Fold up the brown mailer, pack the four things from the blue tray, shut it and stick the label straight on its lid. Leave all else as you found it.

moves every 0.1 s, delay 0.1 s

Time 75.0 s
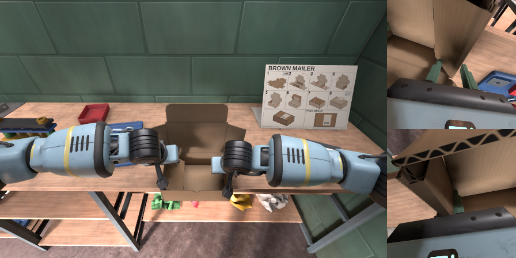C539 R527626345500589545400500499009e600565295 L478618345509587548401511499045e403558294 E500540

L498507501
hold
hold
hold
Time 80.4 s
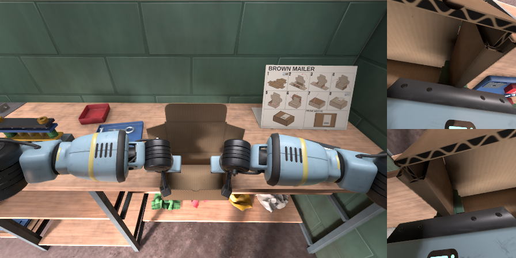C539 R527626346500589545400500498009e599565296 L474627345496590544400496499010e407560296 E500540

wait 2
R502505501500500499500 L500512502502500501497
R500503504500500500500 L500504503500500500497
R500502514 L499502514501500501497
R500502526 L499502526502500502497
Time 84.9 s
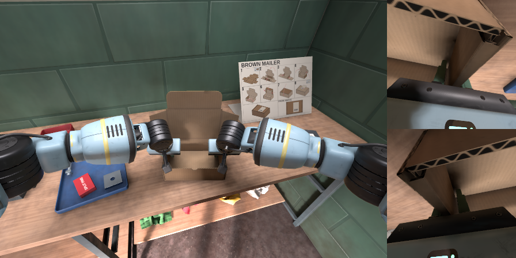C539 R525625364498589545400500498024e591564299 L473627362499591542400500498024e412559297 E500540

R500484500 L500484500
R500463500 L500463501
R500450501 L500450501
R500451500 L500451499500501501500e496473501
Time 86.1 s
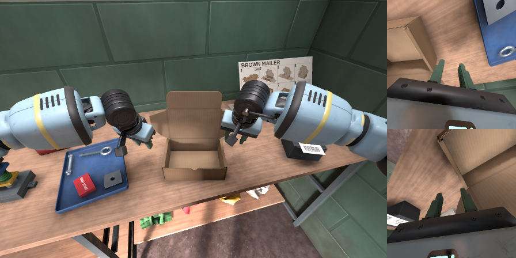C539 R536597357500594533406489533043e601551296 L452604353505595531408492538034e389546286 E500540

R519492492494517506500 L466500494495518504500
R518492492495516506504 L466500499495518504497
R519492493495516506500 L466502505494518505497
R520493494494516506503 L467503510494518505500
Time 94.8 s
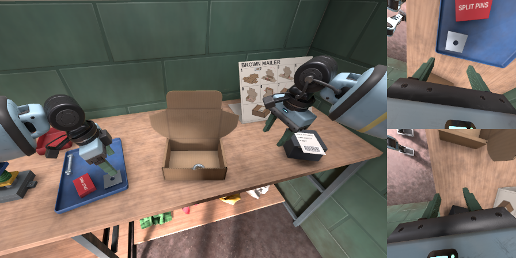C539 R562587350489599510458486590054e618550286 L430606333519598510453500588078e371547268 E500540

hold
L501500501500500500500
L500500500
hold
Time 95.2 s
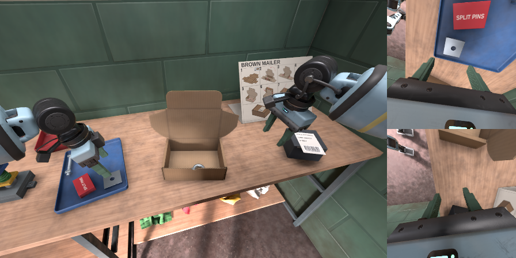C539 R562587349489599510458486590054e617549286 L429606333519598510453500588078e371547268 E500540

L500503500500500500497
L499517501
L498533501
L498539500
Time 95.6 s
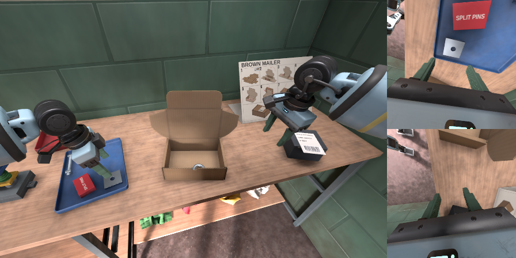C539 R562587350489599510458486590054e617550286 L428611333519598510453500588075e371549268 E500540

L498536500
L499527500
L500518500
L500509500
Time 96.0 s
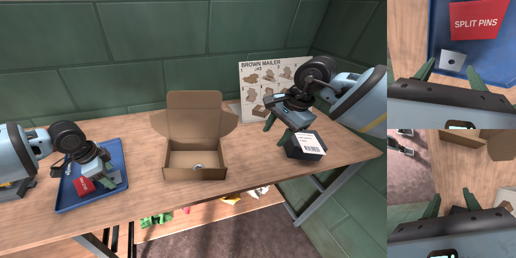C539 R562587349489599510458486590054e617549286 L428626333519598510453500588075e372554269 E500540

hold
hold
L500500500500500500460
L500500500500500500460
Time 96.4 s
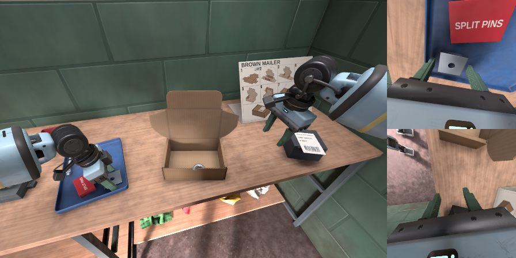C539 R562587349489599510458486590054e618549286 L428626333519598510452500588075e372555269 E500540

L500500500500500500460
L500499500500500500460
L500499500500500500490
L500499500500500500490
L500499500500500500490
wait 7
L501499500
hold
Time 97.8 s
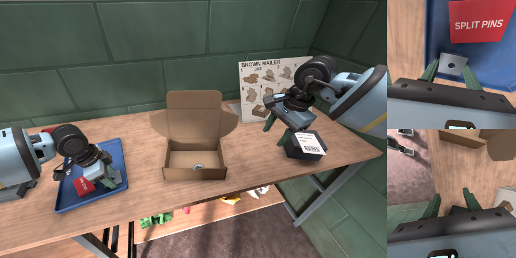C539 R562587349489599510458486590054e618549286 L428626333519598510453500588057e372555269 E500540

hold
hold
L502476501500499500500e499487501
L506455502500497500500
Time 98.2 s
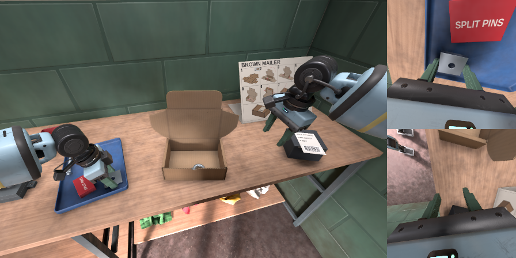C539 R562587349489599510458486590054e618549286 L429623333519598510452501588057e372553269 E500540

L518452507500490500500
L530464509500484500500
L537473512500481500500
L540479513500481499500
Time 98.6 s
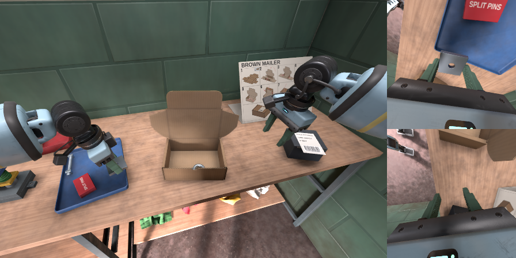C539 R562587349489599510458486590054e617549286 L439607337516598513435500576057e377547275 E500540

L541485513500481499500e527492526
L542490513501481500500e531492527
L543493514501481500500e534495526
L544495513500481499500e537497525
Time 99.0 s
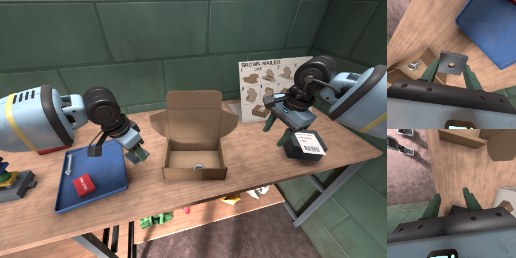C539 R562587349489599510458486590054e618549286 L457602343511598517416500555057e390545287 E500540

L543496514500481499500e539497523
L542498515500480500500e543498522
L542498517501480500500e545499520
L542499517501481499500e547500517
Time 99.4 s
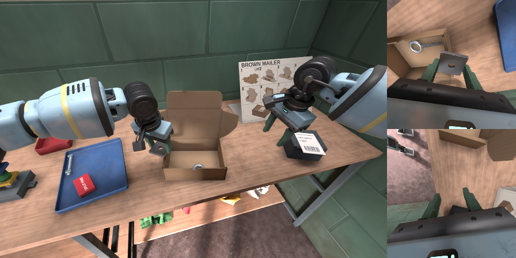C539 R562587350489599510458486590054e617550286 L475601350506598520404500528057e409544297 E500540

L542501517500481499500e549500514
L540502517500482500500
L533516514500485500500
L524530511501489500500
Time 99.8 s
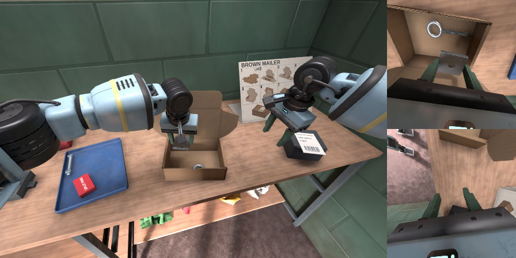C539 R562587350489599510458486590054e617550286 L492604358500598520400500502057e429546302 E500540

L511545505501494500500
L503550501
L499542499e505521498
L499529500500500500516e504512498
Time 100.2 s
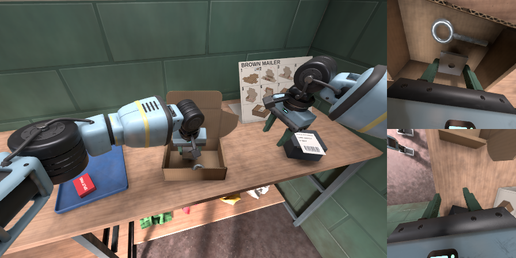C539 R562587350489599510458486590054e618549286 L495624359499598521400500496057e436556302 E500540

L499514500
hold
hold
hold
hold
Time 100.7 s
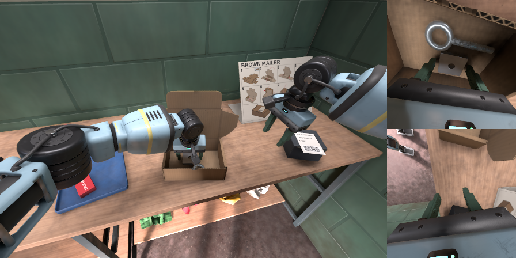C539 R562587350489599510458486590054e617550286 L495627360499598521400500496073e436558302 E500540

hold
hold
L500501500
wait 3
L500478500
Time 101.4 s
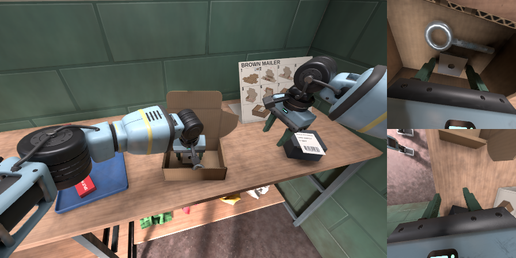C539 R562587350489599510458486590054e617550286 L495627360499598521400500496073e437558302 E500540

L499456500
L498445500
L494451497499499500494e489472501
L479466491499498500500e474478499
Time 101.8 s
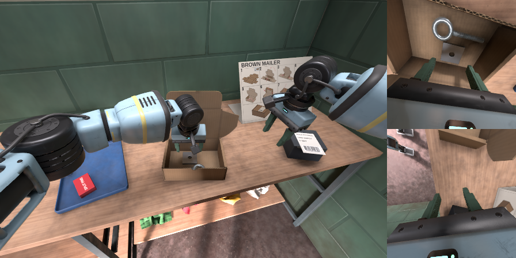C539 R562587350489599510458486590054e617550286 L495610359499598521400500496070e433547303 E500540

L461483484499496500495e457488495
L452494480498494499500e449496491
L451497481498494499494e450497487
L450501484498494500500e453499485
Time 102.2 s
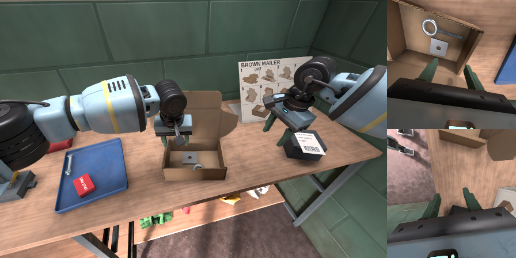C539 R562587350489599510458486590054e618550286 L478602352499598519401501489056e413544299 E500540

L449500488499494500495e456499483
L447503493498495500500e459501481
L447502498498495500494
L447503500498494500500
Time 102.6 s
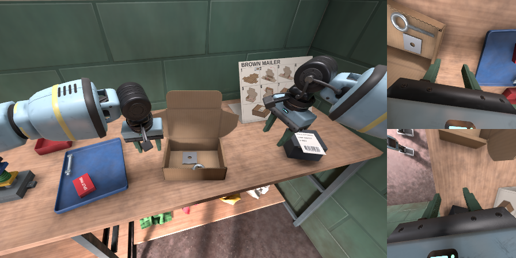C539 R562587350489599510458486590054e618549286 L456602347498598517402501481045e395544290 E500540

L447503500498494500494
L447503501498494500500
L447503501499494500495e474499478
L447503500499495500500e477497479
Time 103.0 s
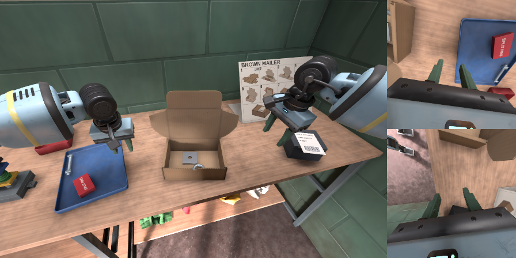C539 R562587350489599510458486590054e618549286 L433604347497599514404501473034e382545281 E500540

L447502500498495500494
L447504500498494500500
L447503501499494500495
L447503500499494500500
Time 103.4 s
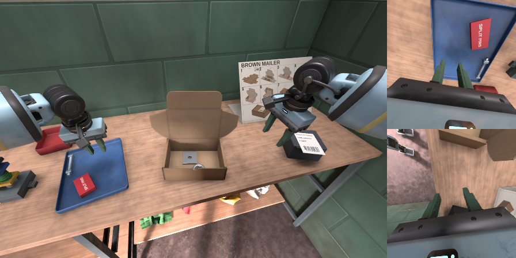C539 R562587350489599510458486590054e617550286 L410606347496599512406501465023e374546272 E500540

L447503500499494500494
L447503500498495500500e491498489
L451503500498495500500
L470501500
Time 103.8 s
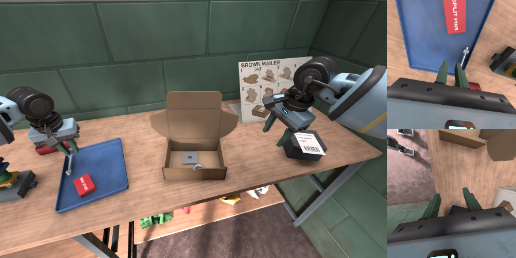C539 R562587350489599510458486590054e618550286 L385607346496600509410501456017e370545267 E500540

L490500500
hold
hold
hold
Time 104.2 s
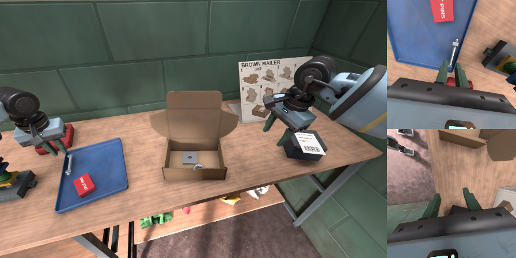C539 R562587350489599510458486590054e617550286 L382607346496600509410500456017e370546266 E500540

hold
L501514499
L502528498500501500503
L501535498
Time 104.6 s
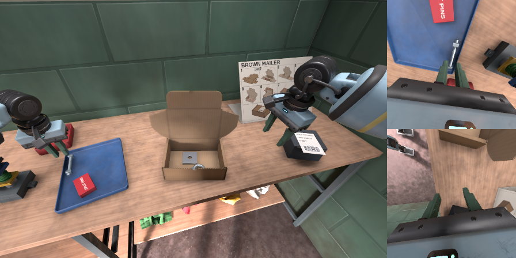C539 R562587350489599510458486590054e617550286 L383614345496600509410500456020e370548266 E500540

L501531498
L501519498
hold
L500500500
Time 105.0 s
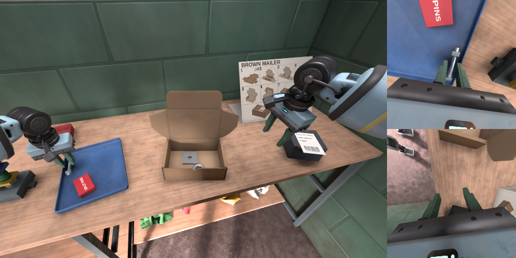C539 R562587350489599510458486590054e617550286 L383621345496599509410500456020e370551267 E500540

hold
L500501500
L500505500
L501509500
L501512500
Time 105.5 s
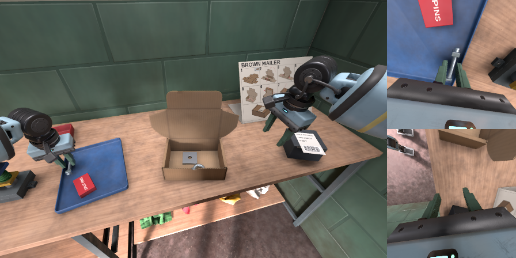C539 R562587350489599510458486590054e617550286 L383624345496599509410500456020e370552267 E500540

L500511501
hold
L500503500
hold
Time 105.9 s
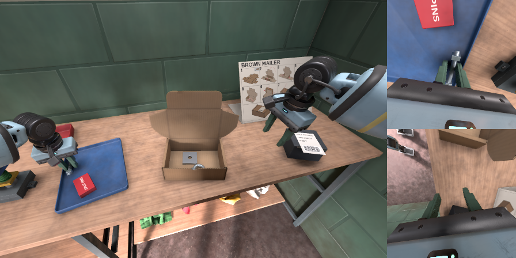C539 R562587350489599510458486590054e618550286 L383626345496600509410500456020e371553267 E500540

L500500500500500500479
hold
L500500500
hold
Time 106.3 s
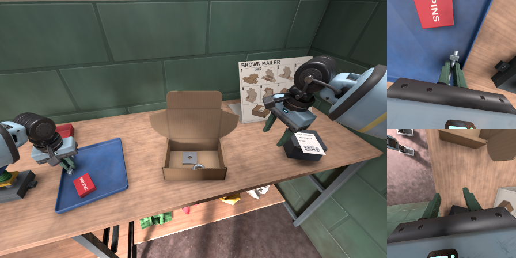C539 R562587350489599510458486590054e617550286 L383626345496600509410500456010e371553267 E500540

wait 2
L503478500e498488499
L509459500500501500500
L526462501501503500500
L543479500500504500500
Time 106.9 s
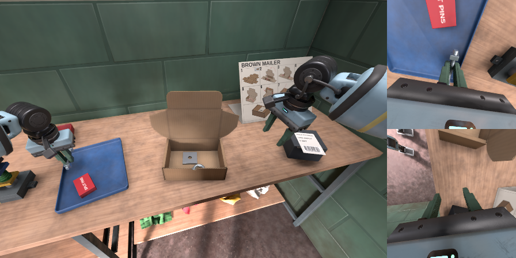C539 R562587350489599510458486590054e617550286 L388615345496599510409501458010e370548267 E500540

L552486501500504500500
L553489501500505500500e513494517
L554491500500505500500
L553490499500505500500
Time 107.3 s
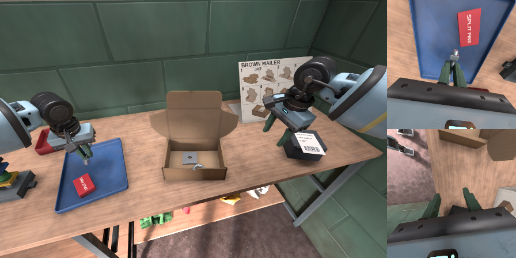C539 R562587350489599510458486590054e617550286 L411609346496599510407500464010e376546274 E500540

L553490500500505500500
L553490501500505499500e522495521
L553492500500505499500e525495522
L553492500500505500500e527496522
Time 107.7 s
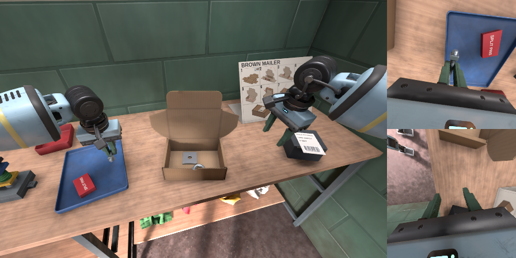C539 R562587350489599510458486590054e617550286 L434605346497599510404500471010e385545283 E500540

L554493499500505500500e530497522
L553493500500504500500e532497521
L553494500500504499500e534498520
L553497500500505499500e536499519
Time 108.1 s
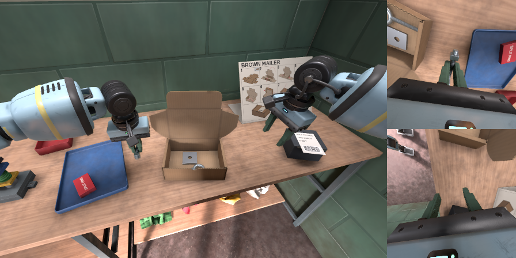C539 R562587350489599510458486590054e617549286 L460602346498600510402500479010e399544293 E500540

L554496501500505500500
L554497502500505500500
L554500502500505500500
L553501503501505499500
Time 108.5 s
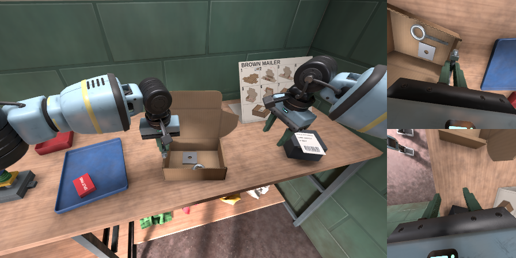C539 R562587350489599510458486590054e617549286 L480602348498600510401500485010e417544300 E500540

L553501504501505499500e548499509
L553501504500505500500
L553500503500504500500
L551503503501504500500
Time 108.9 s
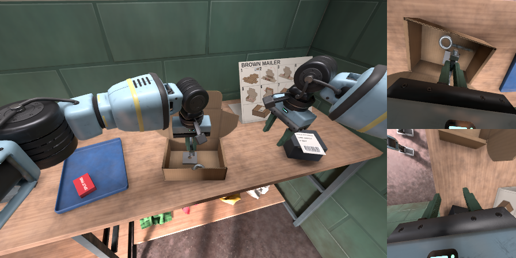C539 R562587350489599510458486590054e617549286 L506602350500600510400500493010e439545303 E500540

L541516503501504500500
L528532501
L514545501e519522495
L504548501500501499500e510523496
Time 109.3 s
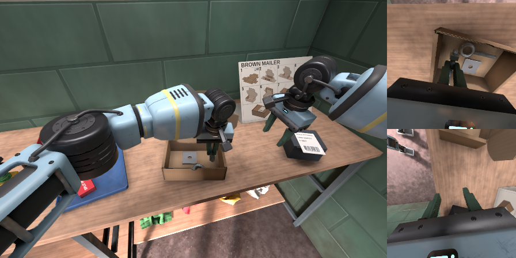C539 R562587350489599510458486590054e617550286 L516614351500599510400500496010e454551301 E500540

L499540500
L499527499500500500514
L500513500
hold
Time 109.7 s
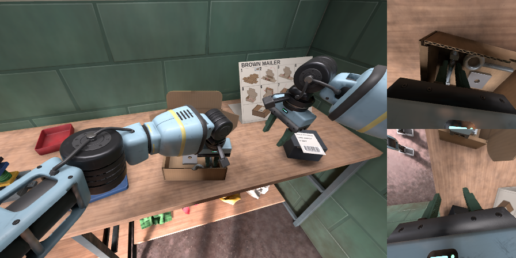C539 R562587350489599510458486590054e617550286 L516627351500600510400500496024e456558300 E500540

hold
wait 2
L500478500
L500457500
L498447500
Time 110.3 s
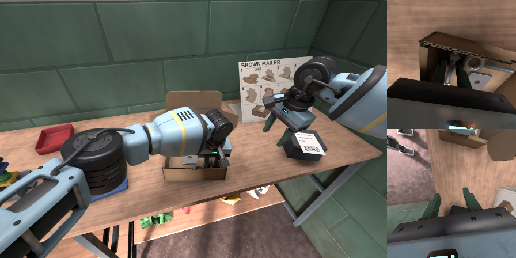C539 R562587350489599510458486590054e617549286 L516621351500599510400500496024e454554301 E500540

L493453499500499500504e488472505
L477467499501496501500
L460483498501492501503
L450493498501490500500
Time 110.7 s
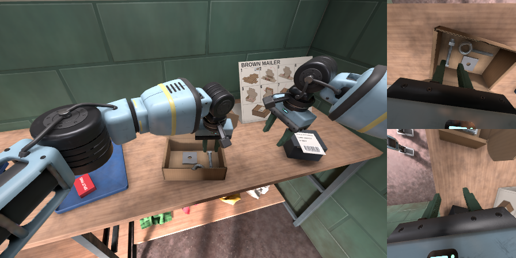C539 R562587349489599510458486590054e617550286 L509604350499599511400499492031e442545303 E500540

L448497498501490500504e449495499
L448499497501490501500e452495496
L449500496501491501504e454497493
L448500496501491500500e453498490
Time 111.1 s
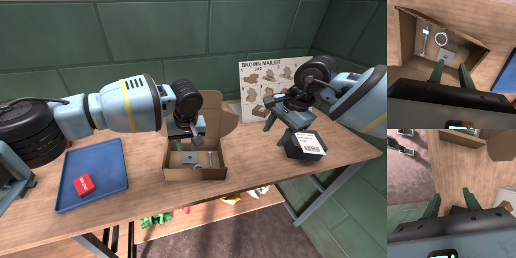C539 R562587350489599510458486590054e617550286 L484602348496599513403499476039e421543301 E500540

L448500495501490500504e456498488
L448501493501490501500e458499486
L449501491501490501504e458499483
L450502488501490501500e459500481
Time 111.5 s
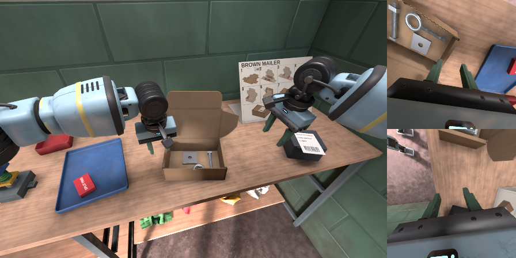C539 R562587350489599510458486590054e618550286 L465603345494599514407499464047e402543294 E500540

L451501486501491501504e460500478
L451502485501491501500e461500475
L450502485501490501503e463500473
L451503484500490501500e465501471
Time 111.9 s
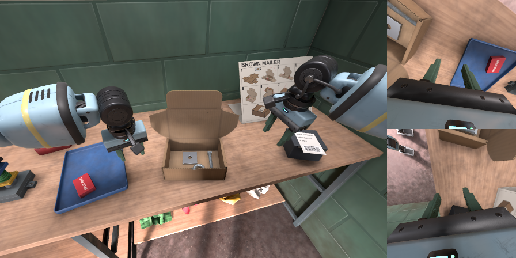C539 R562587349489599510458486590054e618549286 L443603339491598515413500451054e385543283 E500540

L451504484500490500504e467501469
L450504485501490500500e469501467
L450504485501490501504e471502466
L451504484501491501500e474502466
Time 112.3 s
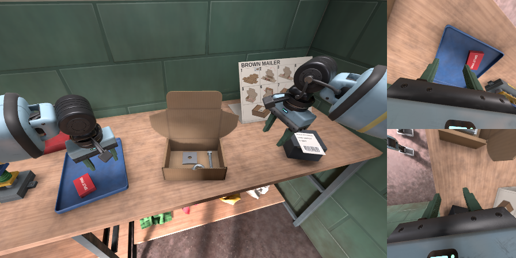C539 R562587350489599510458486590054e617550286 L422605332488598515422500438062e372544269 E500540

L454504485501491501500e478502468
L471502491
L490500497
hold
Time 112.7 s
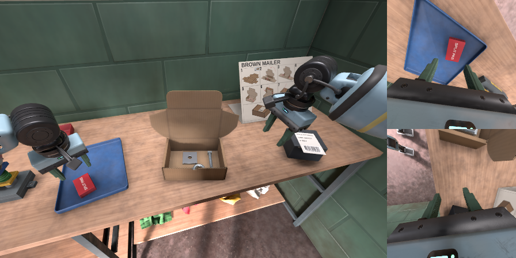C539 R562587350489599510458486590054e618549286 L407606326486598515428500431062e366544260 E500540

hold
hold
hold
L498517500500499500500
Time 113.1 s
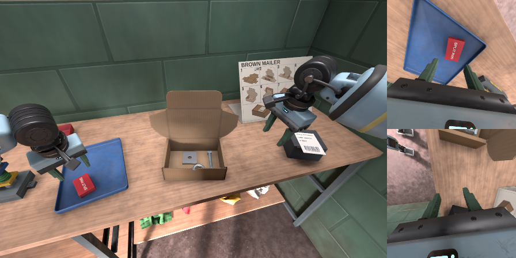C539 R562587350489599510458486590054e618549286 L407606326486598515428500431062e366544260 E500540

L497533499
L498540499
L499535500
L500527499
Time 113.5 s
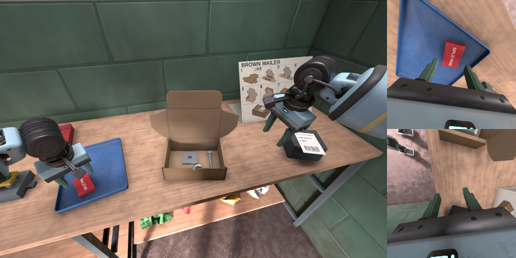C539 R562587349489599510458486590054e618549286 L406619326486598514429500430062e367549261 E500540

L500517499
L499508500
L500503501
hold
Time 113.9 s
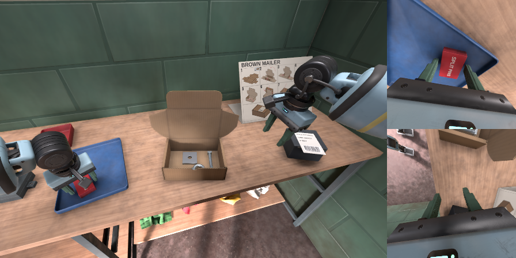C539 R562587349489599510458486590054e617549286 L406625326486598514429500430062e367551261 E500540

L500500500500500500497
L500499499500500500496e500496500
hold
L500500500500500500497
